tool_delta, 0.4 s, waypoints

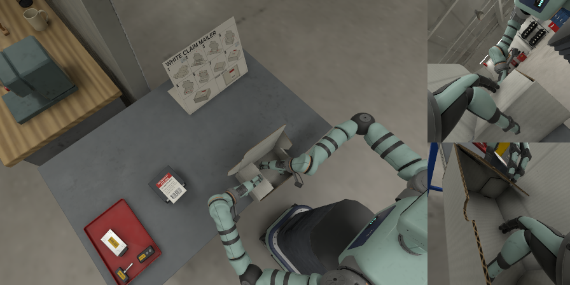R 271 1074 276, -3 100 1, -95 -3 31, 81, tips 14 -10 102, 18 89 104, 3 90 105. L 171 1003 195, 45 82 35, -65 57 -50, 77, tips 13 6 105, 18 -84 105, 4 -84 106. Base. Camera 1887, 0 93 36, 100 0 0

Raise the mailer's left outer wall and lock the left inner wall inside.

R500498513503501498492t495507501i500500500m503484502 L496504510494502501487t500489502i500508501m500504500 B500499500
